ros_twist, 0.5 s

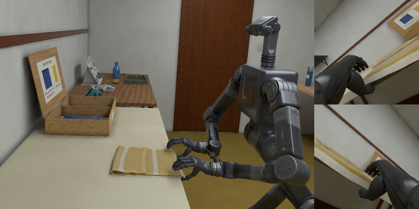R 410 -62 817, 83 0 -56, 56 0 83, 55, tips 15 12 124, 21 82 125, 4 82 125, -13 82 122, -28 85 109. L 410 192 829, 83 0 -56, -56 0 -83, 56, tips 15 -12 124, 21 -82 125, 4 -82 125, -13 -83 122, -28 -84 109. Base. Camera 622 1458 1447, -8 -97 -24, -100 7 5

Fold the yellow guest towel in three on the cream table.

right_twist: {linear: {x: 0.007, y: 0.000, z: 0.026}, angular: {x: 0.00, y: 0.00, z: 0.00}}
right_gripper: {position: 0.055}
right_thumb: {thumb_x: 0.000, thumb_y: 0.000, thumb_z: 0.000}
right_index: {index_x: 0.000, index_y: 0.000, index_z: 0.000}
right_middle: {middle_x: 0.000, middle_y: 0.000, middle_z: 0.000}
right_ring: {ring_x: 0.000, ring_y: 0.000, ring_z: 0.000}
right_little: {little_x: 0.000, little_y: 0.000, little_z: 0.000}
left_twist: {linear: {x: 0.004, y: -0.001, z: 0.017}, angular: {x: 0.00, y: -0.02, z: 0.02}}
left_gripper: {position: 0.056}
left_thumb: {thumb_x: 0.000, thumb_y: 0.000, thumb_z: 0.000}
left_index: {index_x: 0.000, index_y: 0.000, index_z: 0.000}
left_middle: {middle_x: 0.000, middle_y: 0.000, middle_z: 0.000}
left_ring: {ring_x: 0.000, ring_y: 0.000, ring_z: 0.000}
left_little: {little_x: 0.000, little_y: 0.000, little_z: 0.000}
cmd_vel: {linear: {x: 0.000, y: 0.000}, angular: {z: 0.000}}
